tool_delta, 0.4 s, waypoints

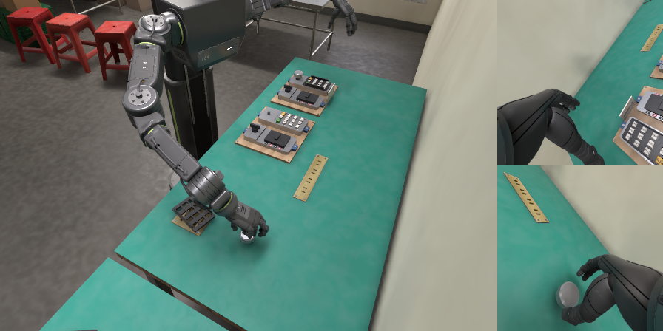R 1 709 447, 0 100 0, 98 0 -17, 56, tips 13 5 104, 20 74 105, 5 74 105, -8 34 55, -18 33 50. L 370 498 1252, 0 100 0, -69 0 73, 81, tips 13 10 103, 18 -89 104, 3 -90 105, -11 -90 102, -24 -88 86. Base. Camera 763, 0 72 70, 100 0 0

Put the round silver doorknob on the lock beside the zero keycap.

R501499523500500500501t500500500i500500500m500500500r500500499l500500499 B500500500
